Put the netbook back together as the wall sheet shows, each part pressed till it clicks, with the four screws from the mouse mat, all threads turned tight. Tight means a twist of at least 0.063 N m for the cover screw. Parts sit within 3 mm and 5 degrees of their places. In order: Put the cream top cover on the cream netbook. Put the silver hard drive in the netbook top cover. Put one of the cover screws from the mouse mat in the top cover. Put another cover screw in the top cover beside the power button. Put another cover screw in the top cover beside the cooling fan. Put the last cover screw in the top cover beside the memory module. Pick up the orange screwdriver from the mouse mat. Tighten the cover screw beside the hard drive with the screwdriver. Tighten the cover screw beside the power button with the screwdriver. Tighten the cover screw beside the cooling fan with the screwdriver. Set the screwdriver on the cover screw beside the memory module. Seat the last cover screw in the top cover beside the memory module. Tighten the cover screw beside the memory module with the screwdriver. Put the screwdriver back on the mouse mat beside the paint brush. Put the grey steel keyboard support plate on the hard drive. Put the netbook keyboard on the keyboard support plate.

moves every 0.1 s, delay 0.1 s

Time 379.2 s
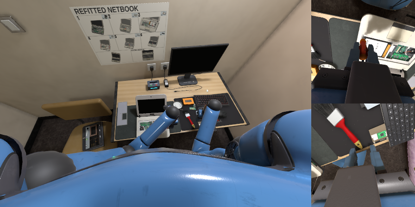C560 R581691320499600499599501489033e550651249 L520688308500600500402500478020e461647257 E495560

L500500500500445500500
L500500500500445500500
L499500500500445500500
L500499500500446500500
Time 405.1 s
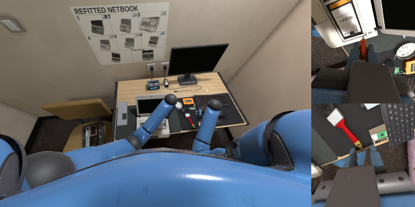C560 R581691320499600499599501489033e550651249 L518686327499600499535501594020e467643268 E495560

L500502501500458500500
L500503501500458500500
L500503500500460500500
L500502500500469500500
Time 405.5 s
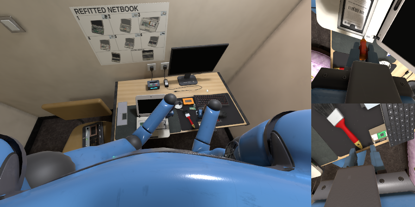C560 R581691320499600499599501489033e550651249 L518687328500600500471500596020e467643269 E495560

L500502500501478500500
L500501500501488500500
hold
hold
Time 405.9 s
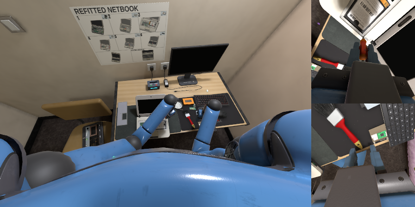C560 R581691320499600499599501489033e550651249 L518688328500600500440500580020e467643268 E495560

L500501499
L501502499
hold
L500500499
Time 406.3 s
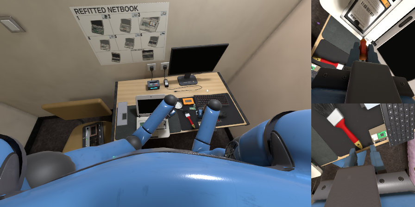C560 R581691320499600499599501489033e550651249 L518689328500600500440500580020e467643268 E495560

L500501499
L500503500
hold
hold
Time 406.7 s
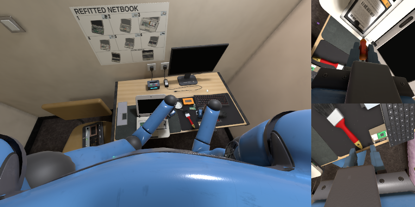C560 R581691320499600499599501489033e550651249 L519690328500600500440499580020e467643268 E495560

L499502500
L499504500499504500500
L500504500499523500500
L500504500500544500500
L500504500500553500500
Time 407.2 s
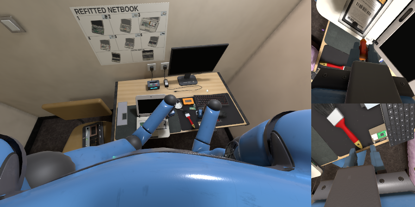C560 R581691320499600500599501489033e550651249 L519690328500600500461500592020e467643269 E495560

L499504501500555500500
L499504501500555500500
L500504500500555500500
L500504500500555500500
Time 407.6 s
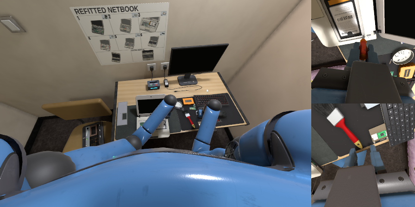C560 R581691320499600500599501489033e550651249 L518690328500600500541500591020e467643269 E495560

L500504500499556500500
L500504500499556500500
L500504500499555500500
L500504500500555499500
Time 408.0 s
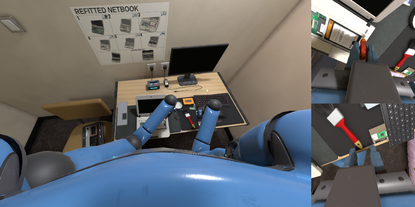C560 R581691320499600499599501489033e550651249 L518690328499600500595501531020e467643269 E495560

L500504500500556499500
L500504500499556500500
L500504500499556500500
L500504499499555500500
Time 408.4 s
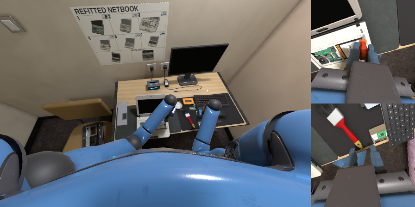C560 R581691320499600500599501489033e550651249 L519690329499600500586501449020e467643269 E495560

L500504499500555500500
L500504499500556500500
L499504500499556500500
L499504500499555500500
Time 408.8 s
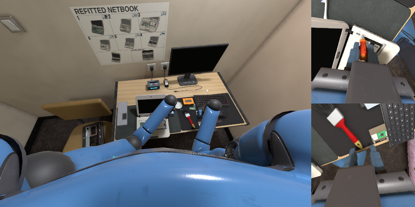C560 R581691320499600500599501489033e550651249 L519690328499600501520501402020e467643269 E495560

L500504499499555500500
L500504499500556500500
L499504499500556500500
L499504500499555500500
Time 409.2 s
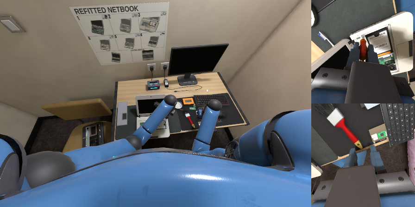C560 R581691320499600499599501489033e550651249 L519690328500600500441500420020e467643269 E495560

L499504500499555500500
L500504500500555500500
L500504500500556500500
L500504500500556500500
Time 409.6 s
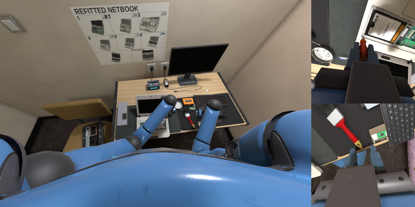C560 R581691320499600500599501489033e550651249 L519690328500600500401500490020e467643269 E495560

L499503500500551500500
L499498500500532500500
L499493500500508500500
L500493500500479500500
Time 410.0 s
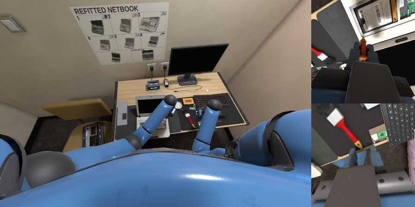C560 R581691320499600499599501489033e550651249 L518689328500600500412500547020e467643268 E495560

L500497500500456500500
L500499499500447500500
L500499500500446500500
L500500500500446500500
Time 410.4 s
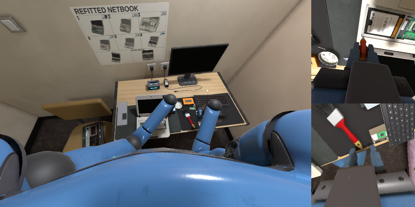C560 R581691320499600499599501489033e550651249 L518688328500600500401500484020e467643269 E495560

L500500500500446500500
L500500500500445500500
L500500500500445500500
L500500500500446500500
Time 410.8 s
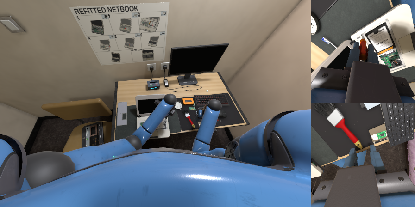C560 R581691320499600499599501489033e550651249 L518688328500600500446500416020e467643268 E495560

L500500500500446501500
L500500500500445501500
L501499500500445500500
L500499500501446500500
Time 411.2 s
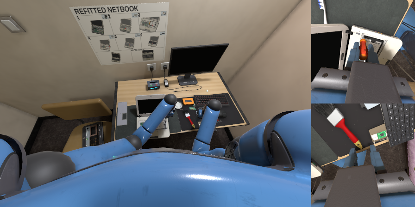C560 R581691320499600499599501489033e550651249 L518688328499600500526500403020e467642269 E495560

L500500500501446500500
L500500499500445500500
L500500499500445500500
L500500500500445500500
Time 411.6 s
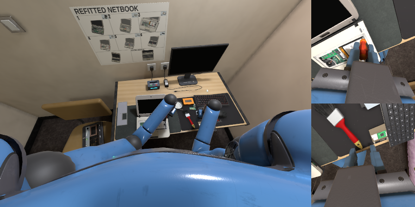C560 R581691320499600499599501489033e550651249 L518688328499600500589500454020e467643269 E495560

L500500500500446500500
L500499500501446500500
L500500500501445500500
L500500500500445500500
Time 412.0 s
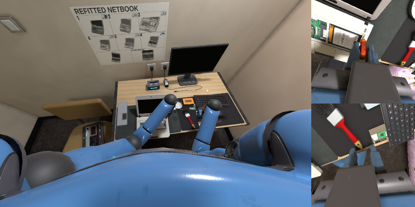C560 R581691320499600499599501489033e550651249 L518688328499600500594501535020e467643268 E495560

L499500500500446500500
L500499500500446500500
L500500500501445500500
L500500500501445500500
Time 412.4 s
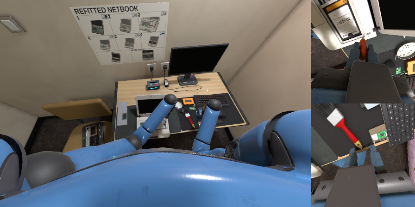C560 R581691320499600499599501489033e550651249 L518688328500600500536501593020e467643269 E495560

L500500499500446500500
L500499500500445500500
L500499500500449500500
L500500500500469500500
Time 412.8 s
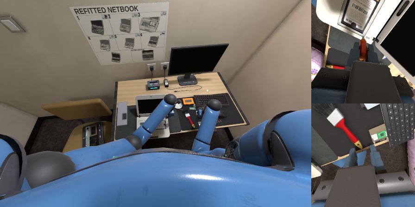C560 R581691320499600499599501489033e550651249 L518688328500600500456500590020e467643269 E495560

L500500500500489500500
hold
hold
L500501500
